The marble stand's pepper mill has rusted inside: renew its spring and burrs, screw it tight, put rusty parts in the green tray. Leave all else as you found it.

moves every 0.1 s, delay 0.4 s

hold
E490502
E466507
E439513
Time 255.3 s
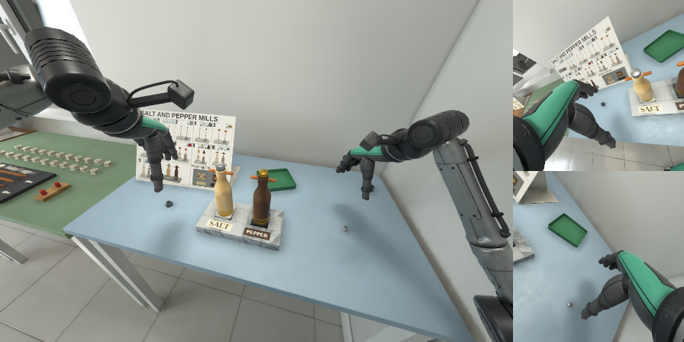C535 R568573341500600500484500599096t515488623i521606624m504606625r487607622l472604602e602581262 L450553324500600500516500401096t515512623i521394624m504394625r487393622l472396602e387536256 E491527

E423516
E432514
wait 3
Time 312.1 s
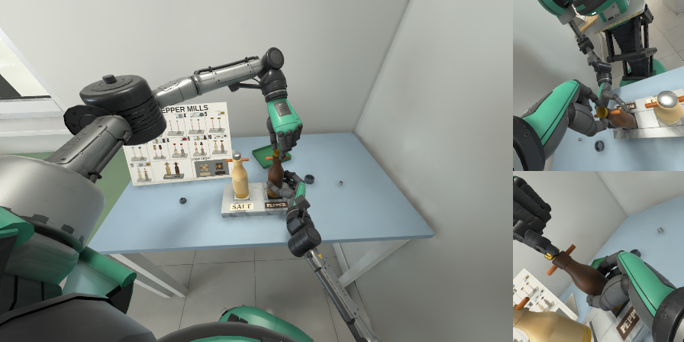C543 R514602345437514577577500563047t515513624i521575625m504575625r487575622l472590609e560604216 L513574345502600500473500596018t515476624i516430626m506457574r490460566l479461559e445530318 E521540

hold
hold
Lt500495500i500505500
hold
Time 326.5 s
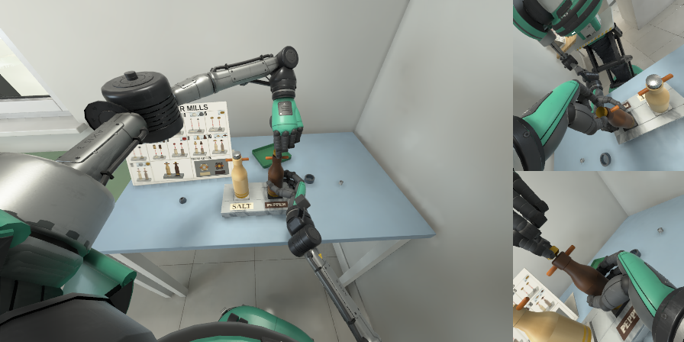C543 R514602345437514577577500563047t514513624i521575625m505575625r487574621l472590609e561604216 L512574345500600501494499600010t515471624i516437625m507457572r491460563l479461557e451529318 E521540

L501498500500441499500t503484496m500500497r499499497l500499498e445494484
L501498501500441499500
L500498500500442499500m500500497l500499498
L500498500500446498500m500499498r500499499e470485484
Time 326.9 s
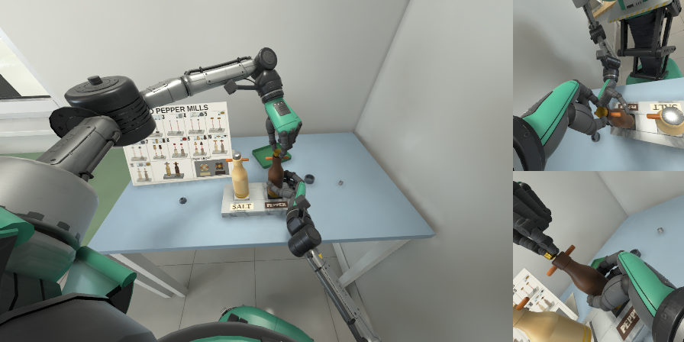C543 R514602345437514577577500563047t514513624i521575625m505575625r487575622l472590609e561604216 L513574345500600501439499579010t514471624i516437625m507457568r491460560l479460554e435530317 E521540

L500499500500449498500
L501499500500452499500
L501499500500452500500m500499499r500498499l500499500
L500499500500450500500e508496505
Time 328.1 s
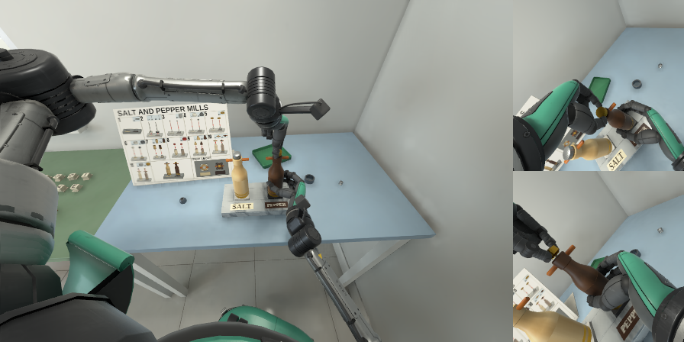C543 R514602345437514577577500563047t514513624i521575625m505576625r487575622l472590609e561604216 L513574346502600500480500402010t514471624i516437625m507455563r490457556l478458551e421519312 E521540

Lt505484495i502513496e517495500
L499499500500495501500
hold
hold
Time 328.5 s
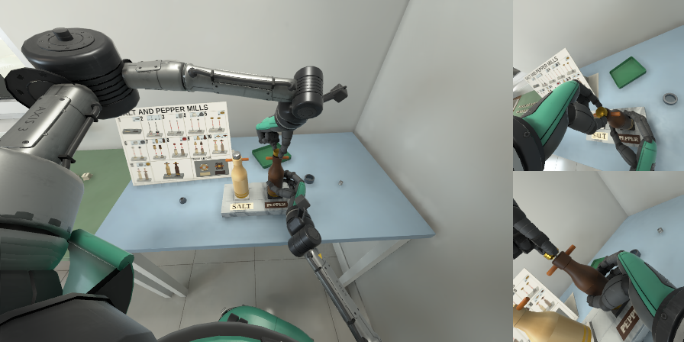C543 R514602345437514577577500563047t514513624i521575625m505576625r487575622l472590609e560604216 L512574346502600501552500414011t514471624i516437625m507455563r490457556l478458551e440515316 E521540

L500500500499500501500t503487497i501510497
L500500500499503501500t501496499i500503499
L500500500499515501500t500501500i500499500
L500500501499528501500t500501500i500499500
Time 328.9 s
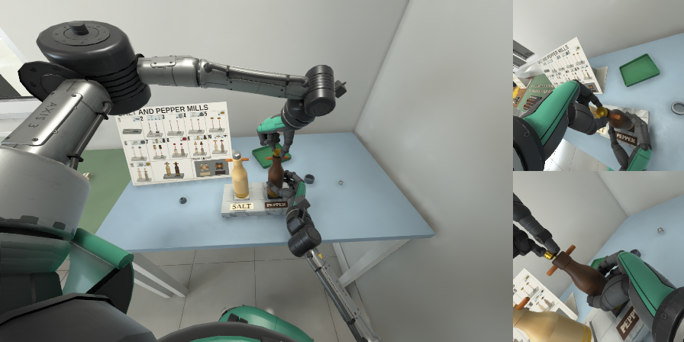C543 R514602345437514577577500563047t514513624i521575625m505576625r487575622l472590609e561604216 L512574346501600501563500422011t515472624i516437625m507455563r490457556l478458551e444514316 E521540

L500500500499543500500t500502500i500499500e464500495
L500500500500553500500t500502500i500498500
L499500499500558499500t500503500i501496500e447505487
Rt502518498i500491499m499495499r501497499 L499501498500559500500i500497500
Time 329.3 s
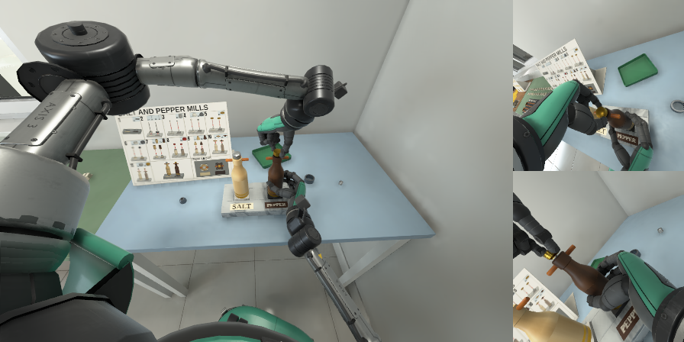C543 R514602345437514577577500563047t515513624i521575625m505576625r487575622l472590609e560604216 L512574346501600501557500418013t515473624i515436625m507455563r490457556l478458551e442514316 E521540

L500500499500558500500m500501503r500502502l500501502
L501499500500557499500i499499500m500502507r500501504
L500500500500553499500m500502507r500503504l501502505e475511489
L500499500500550498500t500499500i500499500m499500506r500501505l500501503
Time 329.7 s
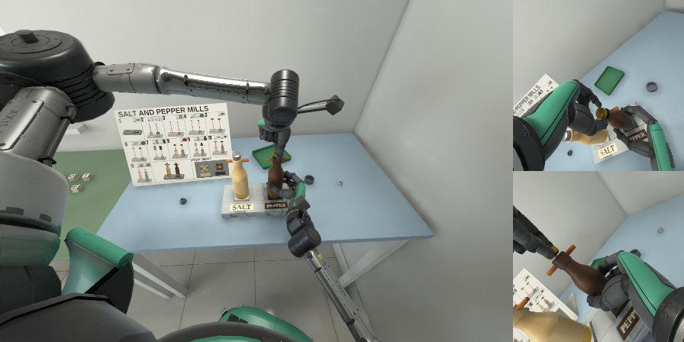C543 R514602345437514577577500563047t514513624i521575625m505576625r487575622l472590609e560605216 L513574346500600500493500400017t515476625i516433625m507455563r490457556l478458551e426515313 E521540

L500499500500548499500i500499500m500500502r500500504
L501500500500547499500m500500502r500500504l501501503
L501500500499548499500m500500502r500500502
L500500500499551500500r500500502l501501503
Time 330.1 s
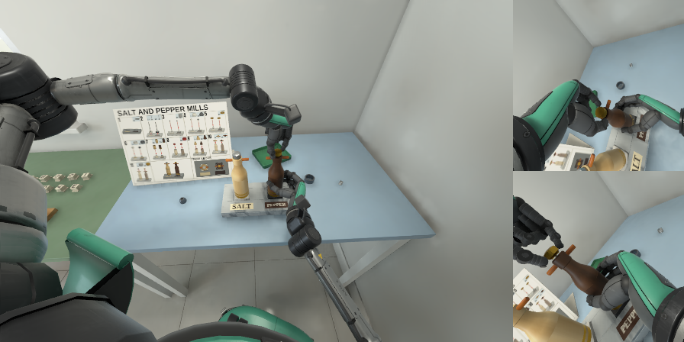C543 R514602345437514577577500563047t515513624i521575626m504576625r488574621l472590609e561604216 L513574346499600500425500434018t515477625i515431625m507457569r490459559l478459554e412520308 E521540

L500500500499556500500m500500502
L501500499500559500500r500500501
L501500498499559500500e553505517
L500499498499559501500
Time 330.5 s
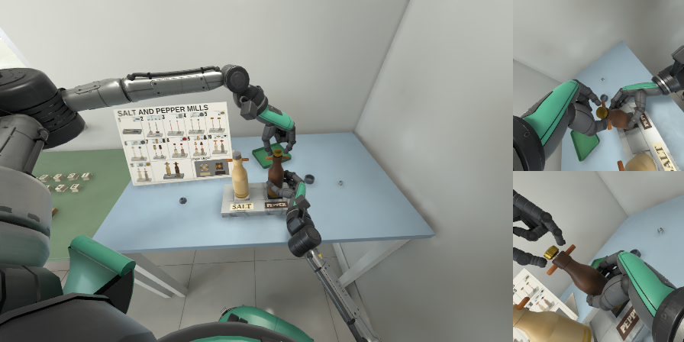C543 R514602345437514577577500563047t515514624i521575626m504576625r488574621l472590609e561604216 L513574346500600501400500494017t515476625i515430625m507457572r490460564l479461558e413525310 E521540

Rt500518497r500498500 L500499499500558501500
L500499499500552501500e553497504
L500499499500541501500
L499499499500525501500
